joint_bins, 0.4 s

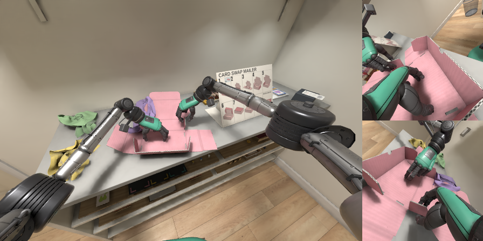R joints 88 21 -86 44 117 -67 -73, 638 -89 63, 5 0 -100, 6 100 0, 22, tips 15 28 124, 24 65 125, 6 64 125, -10 40 66, -21 39 60. L joints 53 19 -36 72 69 -85 -62, 555 72 18, 2 3 -100, 0 100 3, 73, tips 15 -3 124, 23 -91 125, 6 -91 125, -10 -40 66, -21 -39 59. Torso joints 229. Base. Head -6 33. Camera 147 -9 488, 75 -9 -66, -10 -99 1

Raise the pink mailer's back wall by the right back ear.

128 128 128 128 128 128 128 36 128 130 128 128 125 128 128 125 129 128 127 128 128 128 128 128 128 128 128 128 128 128 199 128 128 128 129 127 128 128 128 128 128 128 128 128 128 128 128 128 128 128 128 128
